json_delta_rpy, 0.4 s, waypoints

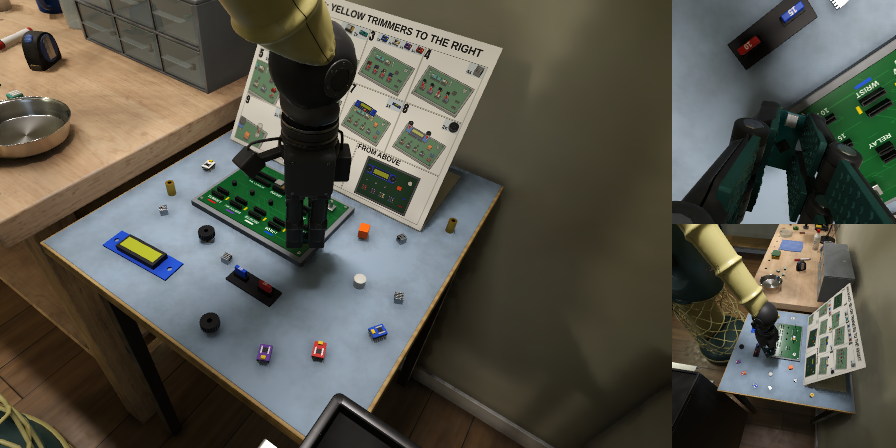R 728 -262 82, 0 -1 -100, 56 83 -1, 17. Base. Camera 474 -585 494, 50 52 -70, 77 -63 9

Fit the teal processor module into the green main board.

{"arm": {"position": {"x": 33.1, "y": 124.7, "z": -0.6}, "rotation": {"roll": 0.3, "pitch": 0.0, "yaw": -24.7}, "grip": 0.07}, "base": {"forward": -0.1, "left": 0.0, "turn_left": 0.0}}
